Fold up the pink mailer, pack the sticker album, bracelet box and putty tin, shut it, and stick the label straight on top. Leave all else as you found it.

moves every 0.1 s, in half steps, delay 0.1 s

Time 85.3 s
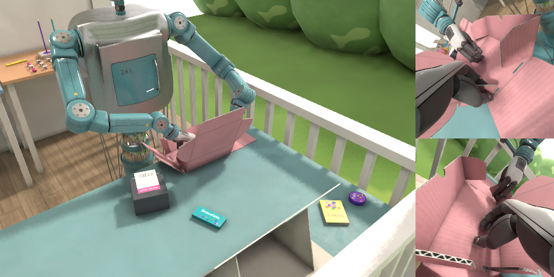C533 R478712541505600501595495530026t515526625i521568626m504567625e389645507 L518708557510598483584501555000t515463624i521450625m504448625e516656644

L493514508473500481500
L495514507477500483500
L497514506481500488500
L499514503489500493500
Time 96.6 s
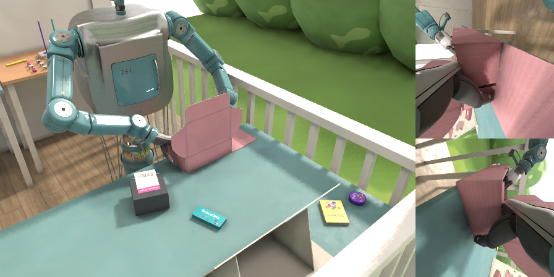C533 R468708524542574447579499561028t515530625i521574626m504572626e375640500 L517712560539571442583500555000t515464624i521451625m504449624e505657666

hold
Rt500504500
Rt500504500
Rt500505500
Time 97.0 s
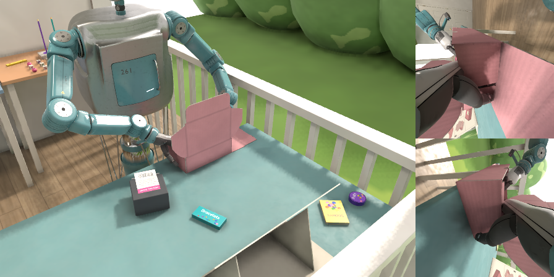C533 R468708524542574447579499561023t515535625i521574626m504572626e375640500 L517712560539571442583500555000t515464624i521451625m504449624e505657666

Rt500504500
Rt500504500
Rt500505500
Rt500502499i500497500
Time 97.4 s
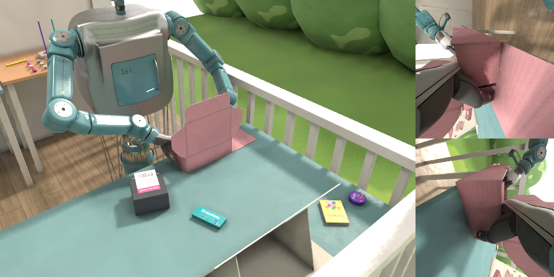C533 R469708524542574447579499561018t516540625i521574626m504572626e375640500 L517712560539571442583500555000t515464624i521451625m504449624e505657666

Rt501513494i500489498m501494498
Rt503526486i500480494m501489496
Rt505535478i499474490m501485494
Rt505531481i499480493m500489496 Lt502488496i500504498m500502499
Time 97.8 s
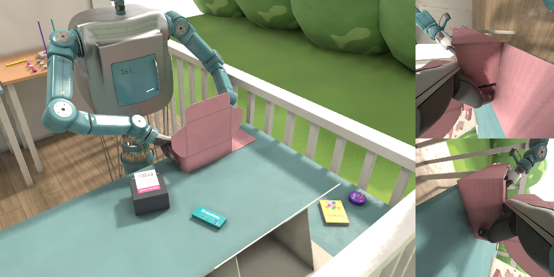C533 R468708524541574447580499560004t516547622i521566624m504566624e375640500 L517712560539571442583500555000t515464624i521451625m504449624e505657666

Rt504528484i499484495m500491497
Rt503522488i500488497m500493498
Rt504526485i500485495m500492497
Rt505529482i500482494m500490497
Rt505531480i499481493m500490496
Rt505532480i499480493m501488496
hold
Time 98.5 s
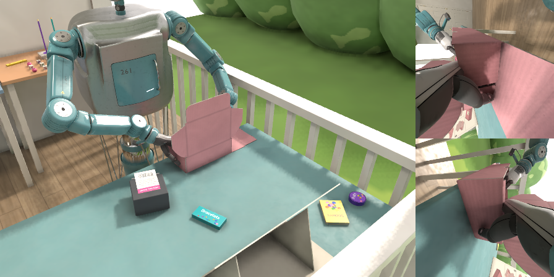C533 R468708524541574447580499560003t516547622i521565624m504565624e375639500 L517712560539571441583500555000t515464624i521451625m504449624e505657666

hold
R499504498
R495506496
R495510496t505530482i499482493m500490496
R495516496i499481493m500489496
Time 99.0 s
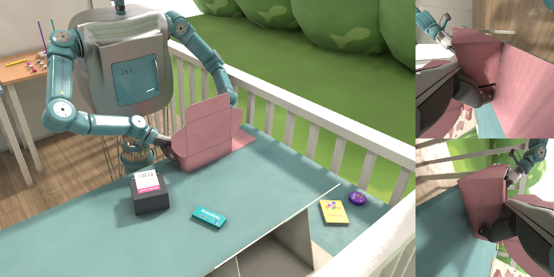C533 R468708524542574447579498561003t516547622i521565624m505566625e374640500 L517712560539571441583500555000t515464624i521451625m504449624e505657666

R495520496t505532480i499480492m500488495
R495526496t506532480i500480492
R495530496t506532480i500479492
R495534496
